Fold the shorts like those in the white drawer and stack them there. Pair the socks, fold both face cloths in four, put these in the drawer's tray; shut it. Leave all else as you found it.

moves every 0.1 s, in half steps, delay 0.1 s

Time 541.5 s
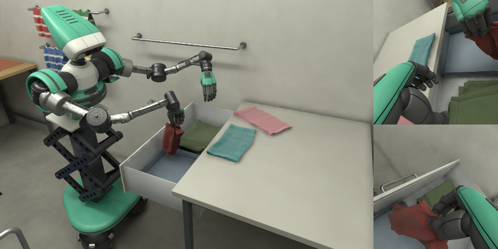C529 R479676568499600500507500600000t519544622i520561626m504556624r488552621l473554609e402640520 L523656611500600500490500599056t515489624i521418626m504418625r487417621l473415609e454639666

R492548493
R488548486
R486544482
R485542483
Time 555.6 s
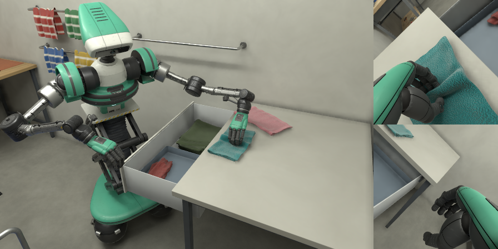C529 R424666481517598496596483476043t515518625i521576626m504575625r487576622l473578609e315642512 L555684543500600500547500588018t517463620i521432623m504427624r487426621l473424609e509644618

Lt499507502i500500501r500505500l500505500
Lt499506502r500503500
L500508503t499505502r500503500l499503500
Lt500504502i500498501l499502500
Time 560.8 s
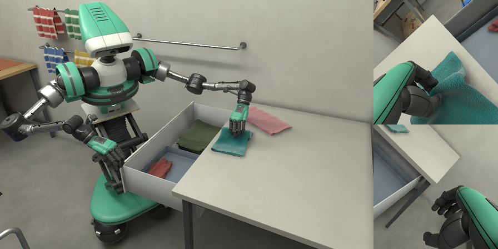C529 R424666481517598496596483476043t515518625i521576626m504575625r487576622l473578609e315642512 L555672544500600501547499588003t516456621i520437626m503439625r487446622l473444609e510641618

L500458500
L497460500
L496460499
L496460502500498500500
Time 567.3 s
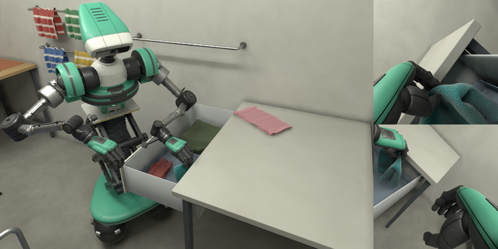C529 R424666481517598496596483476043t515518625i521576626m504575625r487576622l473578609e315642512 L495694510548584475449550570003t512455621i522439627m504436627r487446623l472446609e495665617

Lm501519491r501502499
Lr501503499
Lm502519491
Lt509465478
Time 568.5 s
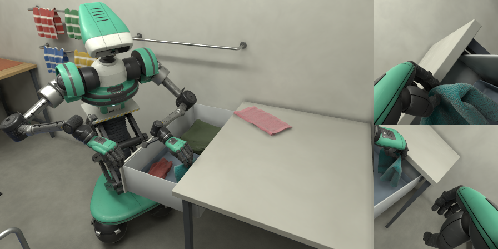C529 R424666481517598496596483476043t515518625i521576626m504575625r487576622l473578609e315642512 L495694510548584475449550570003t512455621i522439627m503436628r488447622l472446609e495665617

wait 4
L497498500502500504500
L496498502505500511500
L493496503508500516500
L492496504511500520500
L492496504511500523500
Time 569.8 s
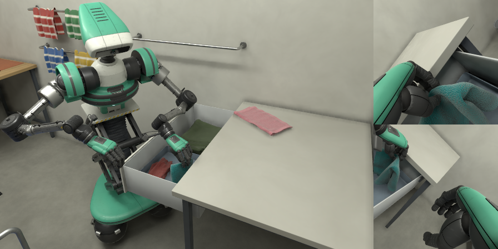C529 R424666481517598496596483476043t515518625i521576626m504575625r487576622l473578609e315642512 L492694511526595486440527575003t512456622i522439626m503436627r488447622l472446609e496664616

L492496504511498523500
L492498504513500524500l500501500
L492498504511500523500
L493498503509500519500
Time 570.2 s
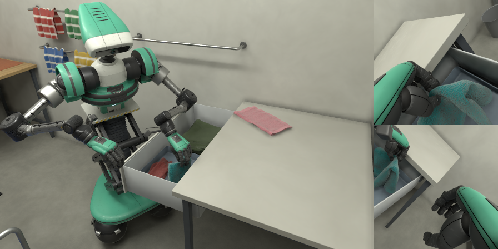C529 R424666481517598496596483476043t515518625i521576626m504575625r487576622l473578609e315642512 L490694512510599495437511577003t512456622i522440626m503437627r488447622l472446609e496663614

L496498502508500513500
L499498502504500508500
hold
hold
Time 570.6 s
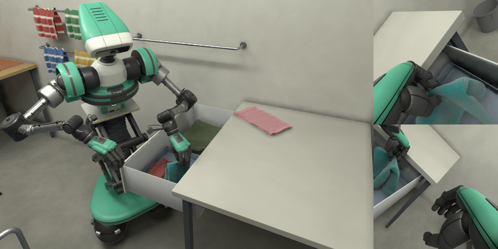C529 R424666481517598496596483476043t515518625i521576626m504575625r487576622l473578609e315642512 L488694513500600500436500577003t512457622i522440626m503437627r488448622l472447609e496663613

hold
hold
hold
hold
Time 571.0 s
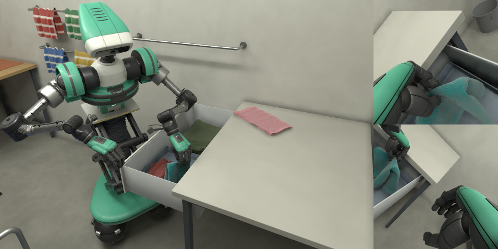C529 R424666481517598496596483476043t515518625i521576626m504575625r487576622l473578609e315642512 L488694513500600500436500577003t512457622i522440626m503437627r488448622l472447609e496663613

L491500506500504500500
L482500512500508500500
L473500518500512500500
L468500521502514501500
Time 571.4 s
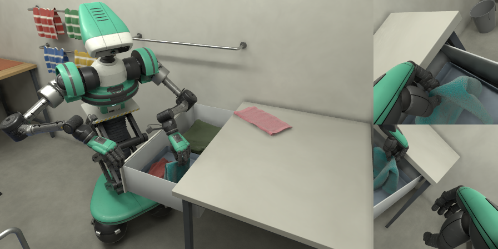C529 R424666481517598496596483476043t515518625i521576626m504575625r487576622l473578609e315642512 L487694514500600500438500579003t513457622i522440626m503437627r488448622l472447609e496663614

L465500522502516501500
L466500520500516500500
L463500521500518500500
L461502521502520501500e507498515
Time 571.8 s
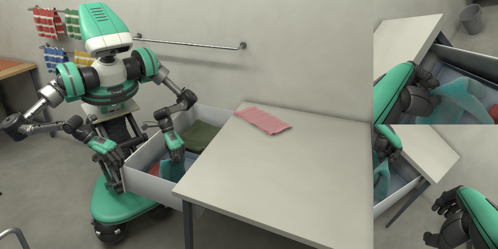C529 R424666481517598496596483476043t515518625i521576626m504575625r487576622l473578609e315642512 L480694518500600500447500585003t513457622i522440626m503437627r488448622l472447609e496664618

L461508521502522501500e508496516
L466512517500522500500
L479520509500518500500
L495528504500510500500
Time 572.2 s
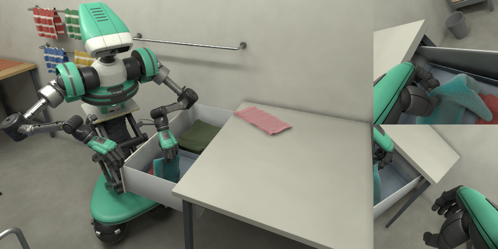C529 R424666481517598496596483476043t515518625i521576626m504575625r487576622l473578609e315642512 L471695522500600500461500592003t514457622i522440626m503438627r488448622l472447609e498664621

L507532497
L515534493
L523532489
L526528487
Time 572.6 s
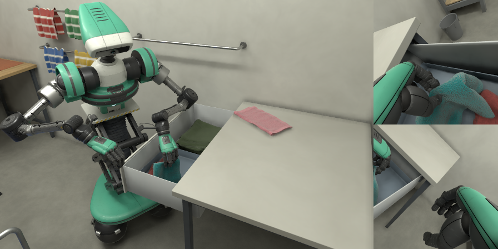C529 R424666481517598496596483476043t515518625i521576626m504575625r487576622l473578609e315642512 L472702522501600500466500594003t514457622i522440626m503438627r488448622l472447609e497665623

L529526486
L526526487
L526526487499502502500
L526524487
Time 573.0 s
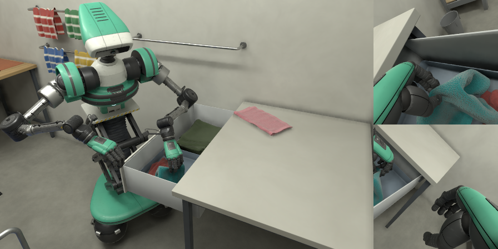C529 R424666481517598496596483476043t515518625i521576626m504575625r487576622l473578609e315642512 L478708519500600501466500594003t514457622i522440626m503438627r488448622l472447609e497665623

L524520490500500500500
L517514493
hold
L503502500
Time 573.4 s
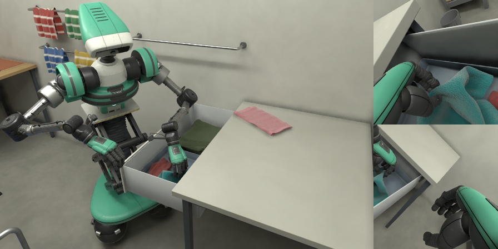C529 R424666481517598496596483476043t515518625i521576626m504575625r487576622l473578609e315642512 L483713517500600500466499594003t514457622i522440626m503438627r488448622l472447609e497665622

L500500500
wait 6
L503500500
L507504497
L508506496
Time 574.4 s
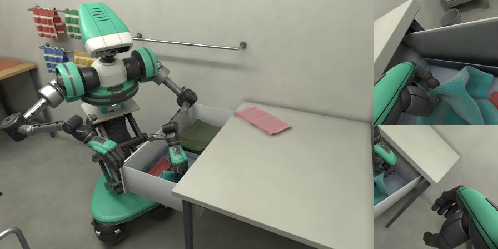C529 R424666481517598496596483476043t515518625i521576626m504575625r487576622l473578609e315642512 L484713517500600500466500594003t514457622i522440626m503438627r488448622l472447609e496665622

L508506496
L508504496
L508506496
L508506496
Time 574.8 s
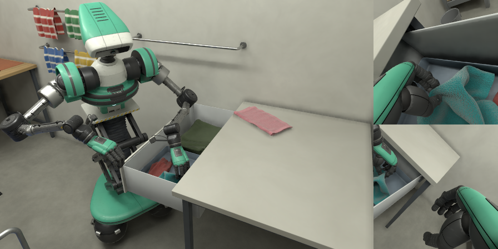C529 R424666481517598496596483476043t515518625i521576626m504575625r487576622l473578609e315642512 L485715516500600500466500594003t514457622i522440626m503438627r488448622l472447609e496665622

L508506496
L508506496
L508506496
L507506497
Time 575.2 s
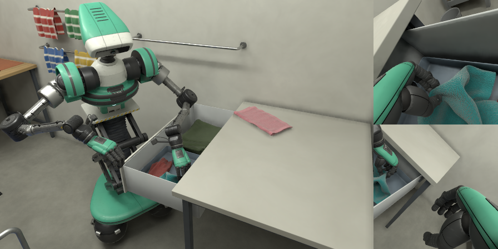C529 R424666481517598496596483476043t515518625i521576626m504575625r487576622l473578609e315642512 L487716515500600500466500594003t514457622i522440626m503438627r488448622l472447609e496665621

L505506496
L506508495
L508508496
L507508497
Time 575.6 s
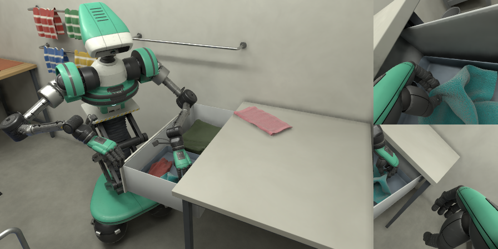C529 R424666481517598496596483476043t515518625i521576626m504575625r487576622l473578609e315642512 L488718514500600500466500594003t514457622i522440626m503438627r488448622l472447609e496665621

L507508497
L507508497
L507506497
L507508497
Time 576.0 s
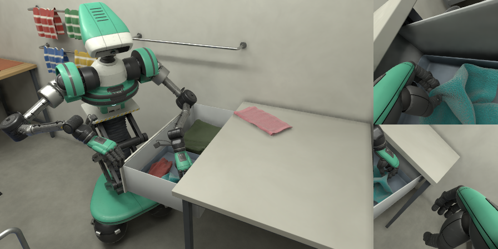C529 R424666481517598496596483476043t515518625i521576626m504575625r487576622l473578609e315642512 L490720513500600500466500594003t514457622i522440626m503438627r488448622l472447609e495666620

L507508497
L507508497
L507508497
L507508497
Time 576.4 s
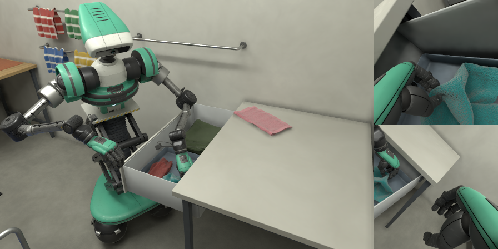C529 R424666481517598496596483476043t515518625i521576626m504575625r487576622l473578609e315642512 L492722512500600500466500594003t514457622i522440626m503438627r488448622l472447609e495666619

L505508496
L505508496
L504510498
L506510499
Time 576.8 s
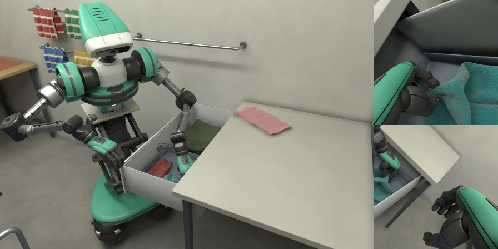C529 R424666481517598496596483476043t515518625i521576626m504575625r487576622l473578609e315642512 L493724512500600500466500594003t514457622i522440626m503438627r488448622l472447609e495666619

L506510499
L507508497
L504508498
L501506498
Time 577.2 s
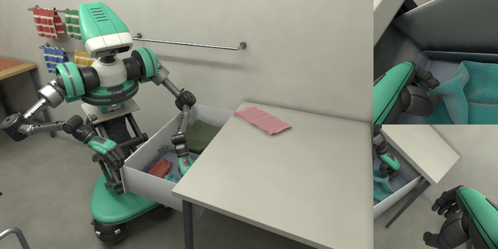C529 R424666481517598496596483476043t515518625i521576626m504575625r487576622l473578609e315642512 L494726511500600500466500594003t514457622i522440626m503438627r488448622l472447609e494666618

hold
hold
hold
L501498498500494497500
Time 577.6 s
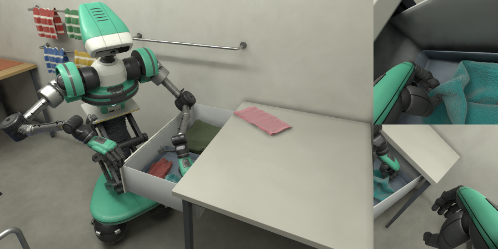C529 R424666481517598496596483476043t515518625i521576626m504575625r487576622l473578609e315642512 L494727511500600500466500594003t514457622i522440626m503438627r488448622l472447609e494667618

L501498498501488498500
L500498500502484497500e494502491
L500500500502480497500
L500498497502476497500
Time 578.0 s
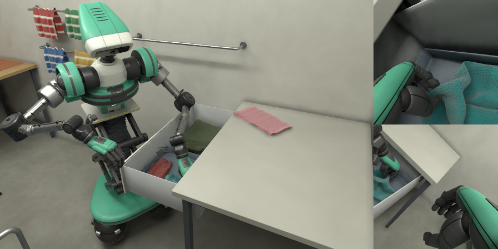C529 R424666481517598496596483476043t515518625i521576626m504575625r487576622l473578609e315642512 L494727511502600501458500591003t514457622i522440626m503438627r488448622l472447609e493667617

L501500498503476495500
L501498498503476495500
L500500500505476496500
L498498499502476497500
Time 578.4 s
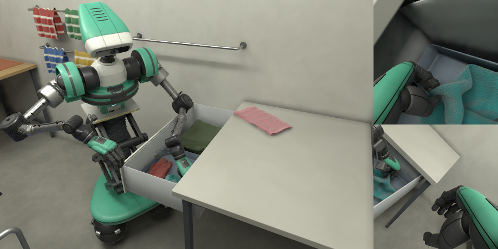C529 R424666481517598496596483476043t515518625i521576626m504575625r487576622l473578609e315642512 L494727511504600504442499581003t513457622i522440626m503437627r488448622l472447609e490669614

L500498497502476497500
L501498498503476495500
L500498497503476495500
L500498497502476497500t509463477
